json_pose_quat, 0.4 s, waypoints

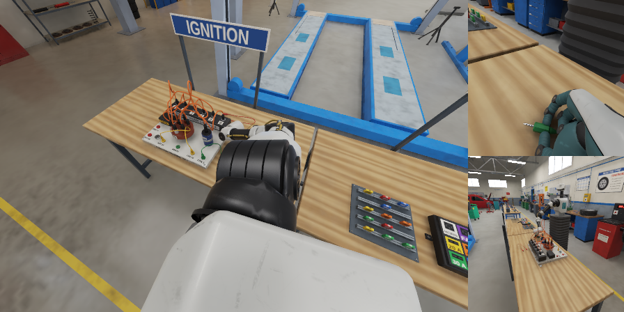R 38 -554 -4, -44 -17 -88, -35 94 0, 1, tips 18 35 106, 22 57 108, 6 45 63, -10 42 56, -22 42 51. Base. Head -73 55. Camera 11 -75 736, 17 -54 -82, -95 -30 0
{"arm": {"position": [0.038, -0.554, -0.004], "rotation": [0.240, 0.170, -0.955, 0.044], "gripper": 0.001, "thumb": [0.018, 0.035, 0.106], "index": [0.022, 0.057, 0.108], "middle": [0.006, 0.045, 0.063], "ring": [-0.010, 0.042, 0.056], "little": [-0.022, 0.042, 0.051]}, "base": [0.000, 0.000, 0.000], "head": [-1.267, 0.961]}

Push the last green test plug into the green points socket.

{"arm": {"position": [0.040, -0.554, 0.008], "rotation": [0.246, 0.181, -0.951, 0.056], "gripper": 0.000, "thumb": [0.019, 0.047, 0.100], "index": [0.021, 0.045, 0.101], "middle": [0.007, 0.045, 0.063], "ring": [-0.011, 0.043, 0.056], "little": [-0.021, 0.041, 0.052]}, "base": [0.000, 0.000, 0.001]}
